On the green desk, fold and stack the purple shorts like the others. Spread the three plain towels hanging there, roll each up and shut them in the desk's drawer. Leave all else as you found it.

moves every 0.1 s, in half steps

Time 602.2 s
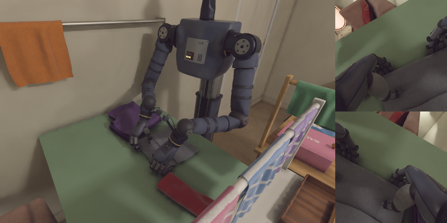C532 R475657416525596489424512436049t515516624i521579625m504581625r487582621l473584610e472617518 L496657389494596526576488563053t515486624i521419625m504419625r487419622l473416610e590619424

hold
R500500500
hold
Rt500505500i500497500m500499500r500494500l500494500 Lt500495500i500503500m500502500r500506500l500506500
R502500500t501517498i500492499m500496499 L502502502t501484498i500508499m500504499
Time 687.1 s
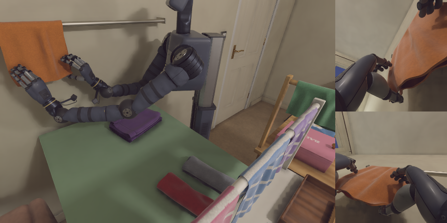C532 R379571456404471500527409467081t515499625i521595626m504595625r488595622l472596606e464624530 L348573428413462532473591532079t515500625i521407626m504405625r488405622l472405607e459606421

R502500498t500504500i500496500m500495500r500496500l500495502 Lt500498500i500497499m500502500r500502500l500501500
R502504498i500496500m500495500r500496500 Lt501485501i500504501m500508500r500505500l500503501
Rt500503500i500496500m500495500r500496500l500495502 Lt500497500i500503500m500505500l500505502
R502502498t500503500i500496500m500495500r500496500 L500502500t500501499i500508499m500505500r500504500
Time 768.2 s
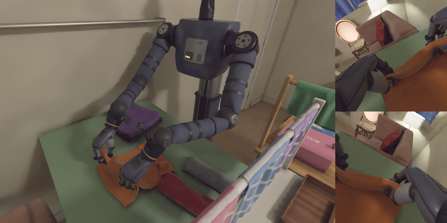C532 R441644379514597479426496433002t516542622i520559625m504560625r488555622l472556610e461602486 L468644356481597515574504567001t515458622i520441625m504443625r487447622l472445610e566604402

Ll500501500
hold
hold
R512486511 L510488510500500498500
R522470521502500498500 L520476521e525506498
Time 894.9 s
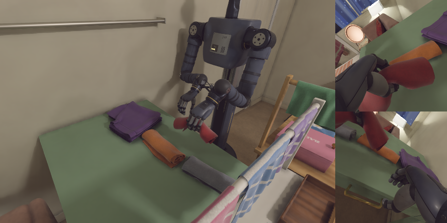C532 R536645478493597479422481441045t515518624i521578625m504578625r487579622l473581609e539621580 L535625419486599507577507564025t516472625i521432626m504433626r487438621l472436610e613619475

R530534493495490513500t500501500m500498500r500497500l500498500
R528536494490494516500t500504500i500498500l500498500e506502512
R525538498485500519500t500500501m500497500r500498500l500498500
R525538500483500521500t500504500i500497500m500499500l500498500
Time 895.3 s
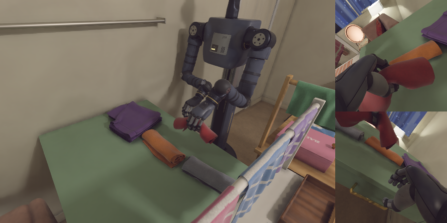C532 R542653476481594472427468440040t515520624i521575625m504576625r487576622l473578609e542622582 L535626419486599507577507564025t516472625i521432626m504433626r487438621l472436610e613620475

R525538498481500520500t499500500i500498500m500498500r500498500l500498500
R523540497481500520500t500500499
R523540499483500521500t500499500m500499500r500497500l500498500
R520540501483500519500t501505500i500498500m500499500l500498500
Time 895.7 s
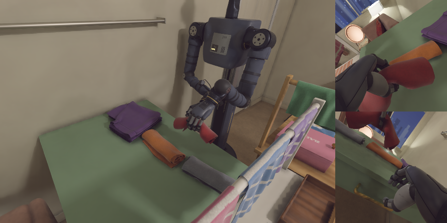C532 R547661475467585459434448445038t515521624i521573625m504574625r487574622l473576609e547622582 L535625419486599507577507564025t516472625i521432626m504433626r487438621l472436610e613619475

R518540500483500519500t500502500m500497500r500498500l500498500
R514542501483500521500t500504500i500497500m500498500l500498500
R512540503483500519500t500499500i500499500m500498500
R505524503489498512500
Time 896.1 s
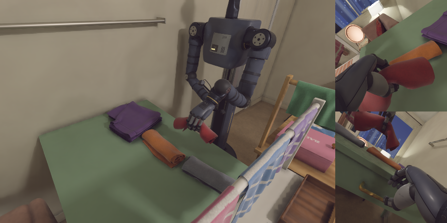C532 R550670475455573449443432453032t515524624i521570625m504572625r487572622l473574609e550623578 L535625419486599506577507564025t516472625i521432626m504433626r487438621l472436610e613619475

hold
hold
hold
hold
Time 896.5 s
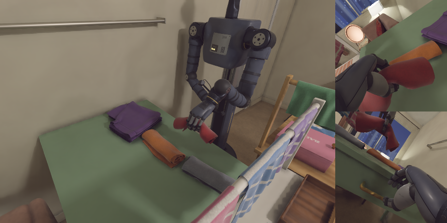C532 R550671475454571447445430454033t515523624i521571625m504571625r487572622l473573609e550623578 L535625419486599506577507564025t516472625i521432626m504433626r487438621l472436610e613619475

R492518492500502502500
R483538486497500503500
R481540483495500505500
R483534486497500505500
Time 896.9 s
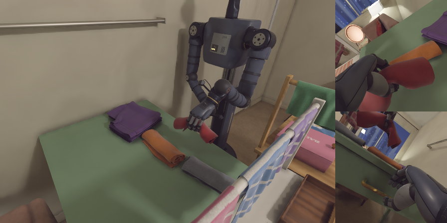C532 R547677473452569446447428455033t515523624i521571625m504571625r487572622l473573609e551623572 L535625419486599507577507564025t516472625i521432626m504432626r487438621l472436610e613619475

R485528486497500503500
R484524488e493494466
R486520489e490492465
R485518486500500500500e495494468
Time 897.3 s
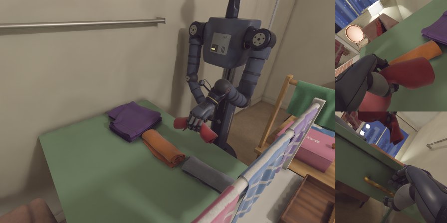C532 R543683470451567445448426457033t515523624i521571625m504571625r487572622l473573609e550621565 L535625419486599506577507564025t516472625i521432626m504433626r487438621l472436610e613619475

R486514489
R488510491500500502500
R493504494
hold
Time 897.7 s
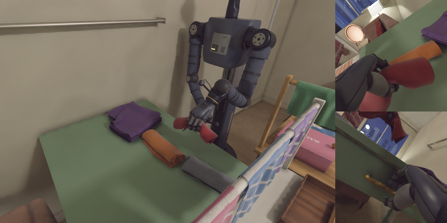C532 R541685467450566445449425457033t515523624i521571625m504571625r487572622l473573609e551620560 L535625419486599507577507564025t516472625i521432626m504433626r487438621l472436610e613619475

hold
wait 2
Rt500504500i500495500m500495500r500494500l500495500
hold
Rt500504500i500495500m500495500r500494499l500495500
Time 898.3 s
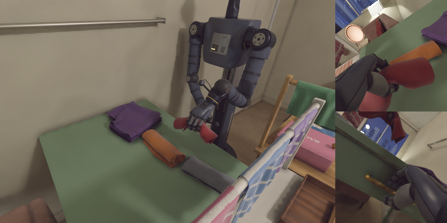C532 R541685467450566445449426457025t515526624i521566625m504567625r487567622l472569609e551620561 L535625419485599507577507564025t516472625i521432626m504432626r487438621l472436610e613619475

Rt500504500i500495500m500495500r500494499l500495500
Ri500495500m500495500r500494500l500495500
Rt500504500i500495500m500495500l500494500
Rt500504500i500495500m500495500r500495500l500494500
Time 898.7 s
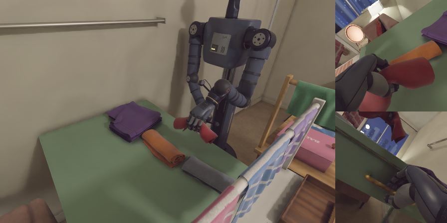C532 R541685467450567445449426457015t515530624i521561625m504561625r487560622l472562609e551620561 L535625419486599507577507564025t516472625i521432626m504433626r487438621l472436610e613619475

Rt500504500i500495500m500495500r500495500l500494500
Rt500504500i500495500m500495500r500495500l500494500
Rt500504500i500494500m500495500r500495500l500494500
Rt499504500i500494500m500495500r500495500l500495500
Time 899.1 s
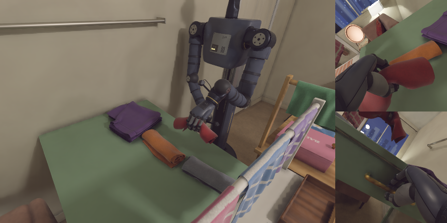C532 R541685467450566445449426457005t515534624i521555626m504554626r487555622l472556610e551620561 L535625419486599507577507564025t516472625i521432626m504433626r487438621l472436610e613619475

Rt499505500m500495500l501500499
Rt501511496i500494497m500498498l501497499
Rt503525489i499487493m500495496r501496498
Rt505535481i498480489m501492494r501494497l500498499
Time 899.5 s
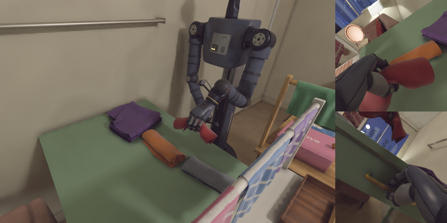C532 R540685467450567445449426457000t515538624i521552625m504551624r487552622l472556610e551620560 L535626419486599507577507564025t516472625i521432626m504433626r487438621l472436610e613619475

Rm501493496r501494497l501496499
Rt504532483i498481491m500493497
hold
Rm500495498l501495498
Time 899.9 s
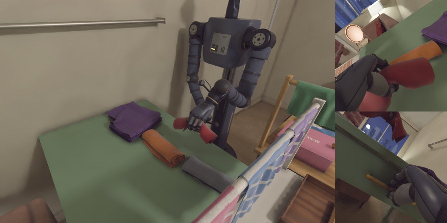C532 R540686467450567445449426456000t516539623i521552625m504549624r487551621l472556610e551620560 L534626419486599507577507564025t516472625i521432626m504432626r487438621l472436610e613619475

Rl501494498
hold
R505496503
R509496506
R512496509
R514496509
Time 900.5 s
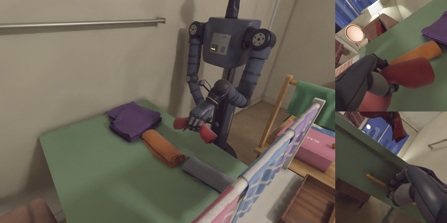C532 R541686468450567445450426456000t516539623i521552625m504549624r488551621l472556610e551620561 L534626419486599507577507564025t516472625i521432626m504433626r487438621l472436610e613619475

R516496512
R518494512498502498500
R519494515
R521494515
